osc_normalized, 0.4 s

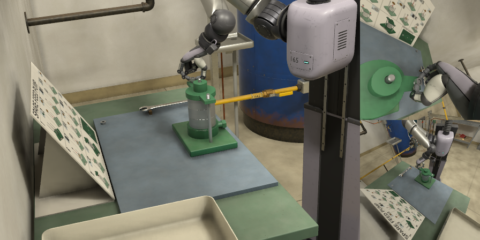R 394 -179 171, 0 0 -100, 45 -89 0, 9, tips 14 24 90, 15 53 91, 5 38 53, -8 36 47. Base. Camera 1228 890 658, -53 -74 -41, -79 61 -8

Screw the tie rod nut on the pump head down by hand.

[-0.016, 0.029, 0.016, 0.002, 0.000, 0.036, 0.10, -0.010, -0.113, 0.047, -0.014, 0.133, 0.045, 0.000, -0.004, 0.038, 0.000, -0.014, 0.037, 0.000, 0.000, 0.000]
